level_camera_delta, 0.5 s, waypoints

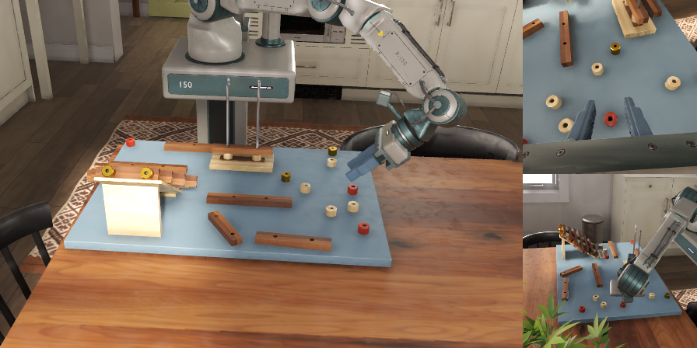R 211 566 1063, -70 70 15, 20 0 98, 38. Camera 1402, 1 48 88, 100 -3 0

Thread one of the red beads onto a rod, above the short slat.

R504540497500501500500
